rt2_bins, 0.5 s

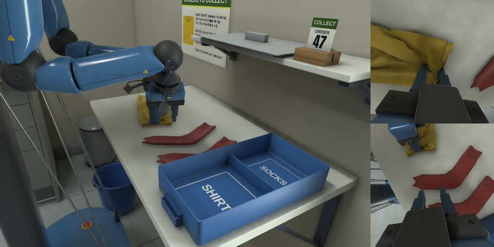R 361 -200 929, 14 40 -90, 95 -32 0, 37. L 389 -14 837, 0 1 -100, -33 -95 -1, 28. Base. Camera 73 -860 1257, 43 79 -44, 88 -47 1

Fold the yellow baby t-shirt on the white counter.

0 128 128 128 128 128 128 155 129 130 128 127 128 128 195 128 128 128
